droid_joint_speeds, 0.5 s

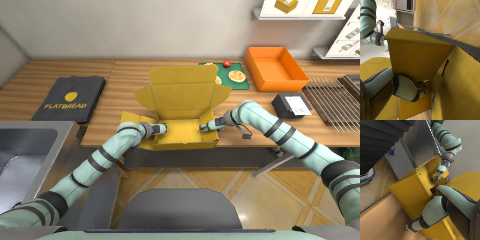R joints 30 45 -39 101 92 -68 -42, 433 -146 853, 26 2 -97, -5 100 0, 66, tips 13 5 106, 18 83 106, 3 84 106. L joints 15 28 -34 108 43 -55 -40, 454 91 847, 66 8 -75, -11 99 0, 0, tips 15 -34 103, 18 -43 106, 3 -41 104. Torso joints 308. Base. Head 0 52. Camera 98 -2 1426, 57 0 -82, 0 -100 0

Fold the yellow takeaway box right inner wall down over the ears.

[0.00, 0.01, 0.00, 0.00, 0.01, 0.00, -0.01, 0.21, 0.000, 0.000, 0.000, 0.000, 0.000, 0.000, 0.000, 0.000, 0.000, 0.00, 0.00, 0.00, 0.00, 0.00, 0.00, 0.00, 1.00, 0.000, 0.000, 0.000, 0.000, 0.000, 0.000, 0.000, 0.000, 0.000, 0.000, 0.000, 0.000, 0.000, 0.00, 0.00]
